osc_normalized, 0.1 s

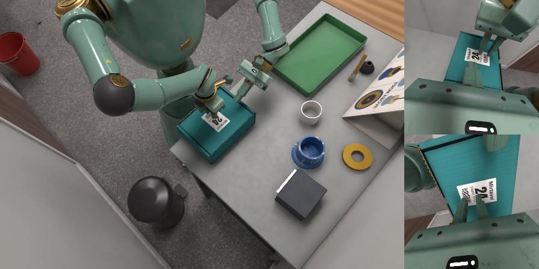R 365 -121 120, 3 0 -100, 100 -4 3, 20. L 412 -32 152, -3 -87 -49, -100 5 -1, 0. Base. Camera 756 -411 1053, -35 20 -91, 72 68 -13

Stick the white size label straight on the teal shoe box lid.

[-0.085, 0.014, 0.017, -0.002, -0.059, 0.000, 0.64, -0.012, 0.121, 0.043, 0.000, 0.000, 0.000, 1.00, 0.000, 0.000, 0.000]
